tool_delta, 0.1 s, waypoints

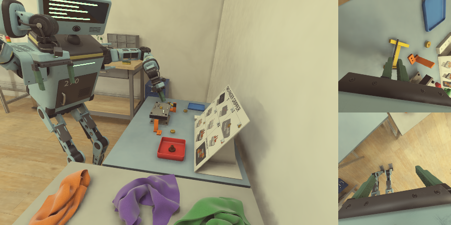R -429 237 678, 0 100 0, -50 0 -87, 110. L -10 489 1183, 43 87 -24, 50 -45 -74, 13. Base. Camera 531, 3 45 89, 100 -7 0

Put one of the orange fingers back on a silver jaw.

R500500499500500500500 L482519475520491502500 B500500500
